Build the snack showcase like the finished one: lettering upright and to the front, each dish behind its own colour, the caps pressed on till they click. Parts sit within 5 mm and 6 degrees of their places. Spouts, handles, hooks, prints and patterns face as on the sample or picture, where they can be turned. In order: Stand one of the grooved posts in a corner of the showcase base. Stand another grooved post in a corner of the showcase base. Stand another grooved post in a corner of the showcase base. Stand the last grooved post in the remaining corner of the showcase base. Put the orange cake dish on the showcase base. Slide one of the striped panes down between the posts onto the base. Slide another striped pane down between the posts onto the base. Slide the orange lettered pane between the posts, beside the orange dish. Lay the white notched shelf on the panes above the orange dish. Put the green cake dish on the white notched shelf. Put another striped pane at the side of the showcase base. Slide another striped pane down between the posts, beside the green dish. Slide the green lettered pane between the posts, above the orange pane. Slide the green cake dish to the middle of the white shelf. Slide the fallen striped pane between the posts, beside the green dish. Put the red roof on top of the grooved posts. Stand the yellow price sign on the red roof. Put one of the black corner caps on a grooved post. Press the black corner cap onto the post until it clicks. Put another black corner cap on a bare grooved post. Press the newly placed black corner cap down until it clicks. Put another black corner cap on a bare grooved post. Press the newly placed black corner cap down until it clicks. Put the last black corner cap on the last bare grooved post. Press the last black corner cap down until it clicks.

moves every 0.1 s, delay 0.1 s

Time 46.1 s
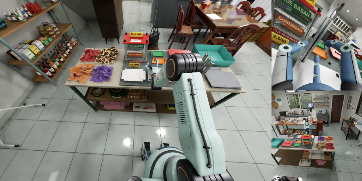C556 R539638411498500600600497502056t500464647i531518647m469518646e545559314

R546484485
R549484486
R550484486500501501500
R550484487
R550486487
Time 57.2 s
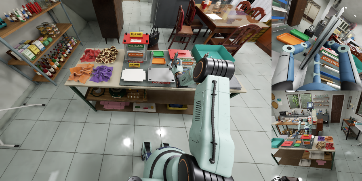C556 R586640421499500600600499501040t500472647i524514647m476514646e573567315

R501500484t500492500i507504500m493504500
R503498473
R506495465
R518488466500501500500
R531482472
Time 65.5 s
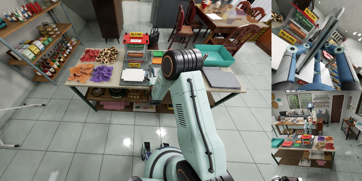C556 R527632383496487599598482501020t500478647i513510645m487510645e536555311

R498502497
R497501496
R497501496499500501500
R502500501496500504500
R508499508493500508500i496496497m503496497
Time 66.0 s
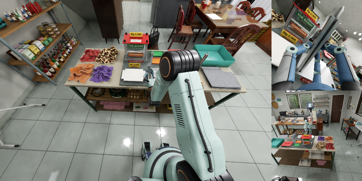C556 R527633383497490599599486502020t500478647i514509645m487510645e535554311

R513500513491500510500
R514502514491500510500
R509502509494500506500
hold
R500500500
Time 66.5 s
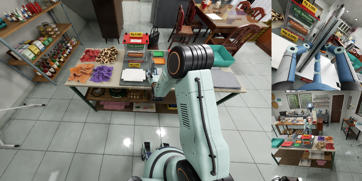C556 R532634388497500600600498503019t500479647i512510644m488510643e539549309

hold
R501501500
R501505501
R502511502500500501500
R501513502
R501512501
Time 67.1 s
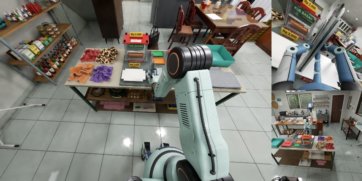C556 R532637388497501600600499503019t500479647i512510644m488510643e540553311

R500507500
R500502500
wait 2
Rt500504498i499497499m501498499
Rt500501500i499500500m501500500
Rt500498500i502501500m498501500
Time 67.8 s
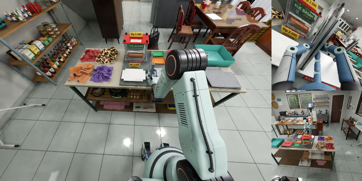C556 R532639388497501600600499503020t500478647i512511644m488510643e539554312

Rt500496500i504502500m496502500
Rt500494500i508503501m492503501
Ri509503502m490503503
Rt500497500i508502502
Rm495501502
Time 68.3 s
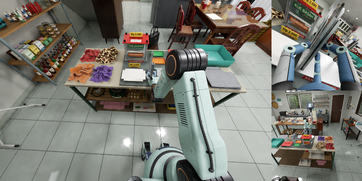C556 R532639388497500600600499503036t500472647i521514646m479514646e539554312

Ri503500501m497500501
hold
hold
Ri501500500
Rt500501500
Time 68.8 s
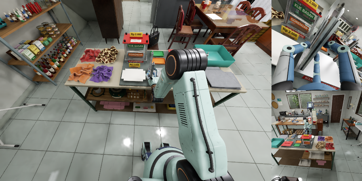C556 R532639388497500600600499503040t500471647i523514646m476514647e539554312

Rt500500499i501500500m499501500
R500500495t500492500i507504500m493504500
R500500488t500492500i507504500
R503499481
R506497477m497502500
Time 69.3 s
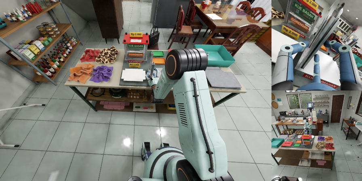C556 R533639383497501600600499503054t500465647i530517647m470517647e539553311

R516491483
R528485495
R538480505501501500500
R543477510
R546475511500501500500
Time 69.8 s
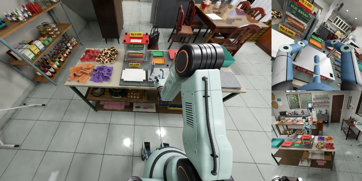C556 R549631381498500600600499502056t500464647i531518647m469518647e551546307

R546475511
R547476512500501500500
R547477512
R548479512500501500500
R549483511
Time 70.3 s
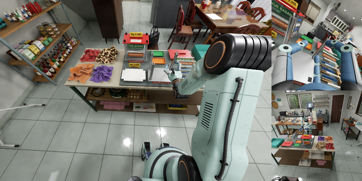C556 R572619387499500600600498501056t500464647i531518647m469518647e566537298

R551489512500501501500
R551495512500502501500
R552502513
R551507512
R549513511500501500500
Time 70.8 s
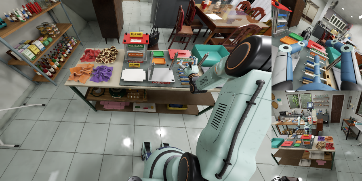C556 R600616394501500600600499499056t500464647i531518647m469518647e580541297

R549518511
R547522511500502500500
R547525511
R545526511
R546526510500501500500
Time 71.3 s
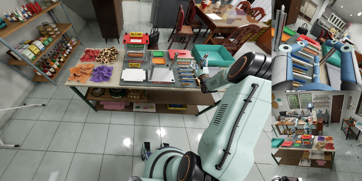C556 R628628401502500600600499498056t500464647i531518647m469518647e595558301

R545526511
R543525511500501501500
R537521515500502501500
R527516521
R515509524
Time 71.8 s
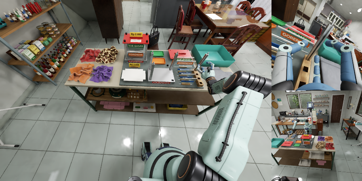C556 R650641409504500600600500496056t500464647i531518647m469518647e606579302

R505503526
R500500524
R499500519
R499500512
hold
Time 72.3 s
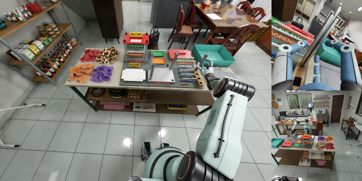C556 R652642420505500600600500495056t500464647i531518647m469518647e605589305

hold
Rt500502500i499499500m501499500
Rt500513500i490494500m510494500
hold
Rt500513500i490494500m511494500
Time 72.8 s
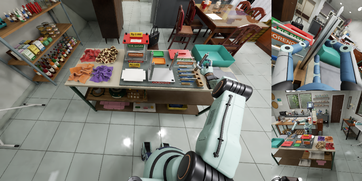C556 R652641420505500600600500495040t500474647i525514647m475514647e605589305

Rt500512500i489494500m511494500
Rt500506500i490494500m510494500
Rt500503498i498498498m502498498
Rt500506496i497496496m503496496
Rt500509495i495495495m506495495
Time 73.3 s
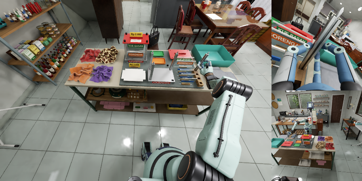C556 R652641420505500600600500495025t500479647i516511646m484511646e605589305

Rt500508496m506495496
Rt500510496i494494497m507494497
hold
hold
R500499500
R500492500
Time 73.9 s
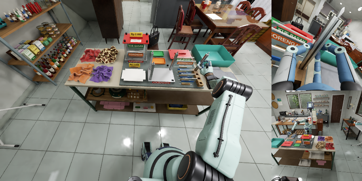C556 R652641420505500600600500495020t500479647i513511644m488510644e605588305

R500483500501500500500
R500473500
R498466499
R492459496501499501500
R483456491502498502500
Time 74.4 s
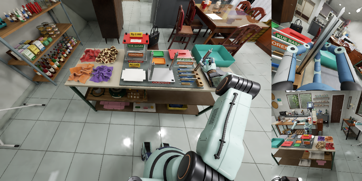C556 R650626419504499600600500496020t500479647i513511644m488510644e603575303

R472461484503498503500
R463469479503499503500
R456478476502499502500
R453486475502498501500
R452492474502498501500
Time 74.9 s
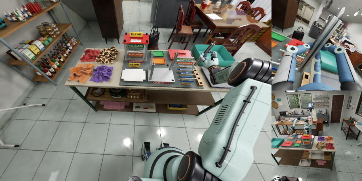C556 R630611408502495600600505498020t500479647i513511644m488510644e593551299

R452496473502499502500
R450498473502499502500
R451500473502498502500
R451505473502498502500
R454512474503499502500
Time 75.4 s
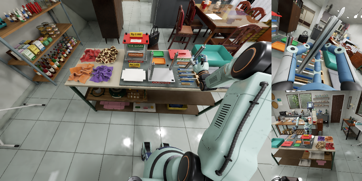C556 R603610392501491600600509500020t500479647i513511644m488510644e581540296

R460522478503498502500
R469530483503498502500
R481531490
R490526495501499501500
R496518498501499501500
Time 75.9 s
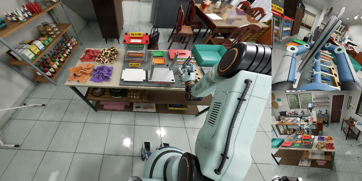C556 R589622384499487599599512502020t500479647i513511644m488510644e578548303

R499511499
R500507500
R500505500
hold
hold
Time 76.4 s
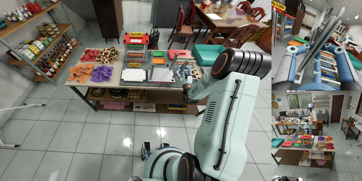C556 R589627384499487599599512503020t500479647i513511644m488510644e579552306

hold
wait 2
R499503496502500500500
R498506493
R498509493502500500500
R498510493503500500500
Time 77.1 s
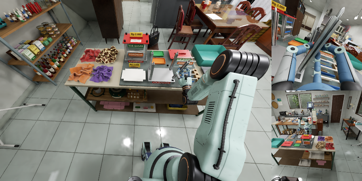C556 R588629382499485599599512503019t500479647i513511644m488510644e580555307

R499510495
R500508497
R501504497
R502502497
R503502496
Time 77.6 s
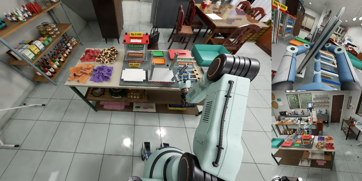C556 R588633380499482598599512503019t500479647i513511644m488510644e581559309

R502501497499500500500
R498499501496500497500
R493498507493500493500
R489500512490500491500
R488501514489500491500
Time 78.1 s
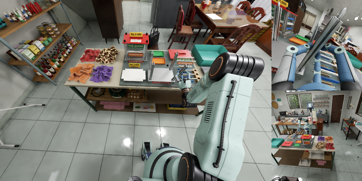C556 R587633381498490599600506503019t500479647i512511644m488510644e579554307

R492501509493500494500
hold
hold
hold
R499506501
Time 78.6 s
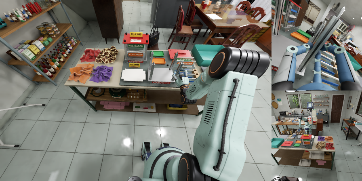C556 R584634384497498600600499503019t500479647i512510644m489510644e576551306

R498511502
R499513502
R500512501
R500509499
hold
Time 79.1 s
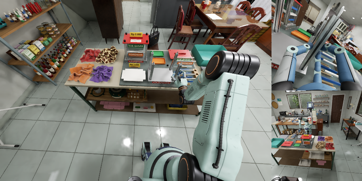C556 R584639385497498600600499503018t500480647i512511644m490511644e577556309

hold
Rt500507497i498496499m500496499
Rt500501499i504499501m495499501
Rt500495500i510502502m489503502
Rt500493500i511503502m487504502
Rt500493500i511503502m487503502
Ri508502501
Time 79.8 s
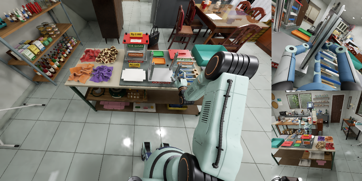C556 R584640385497498600600499503034t500474647i521513646m480514646e577556309

Rt500499500i503501501m497500501
Ri499500500
Ri498500500
hold
hold
R500500492t500502500i497498499m503498499
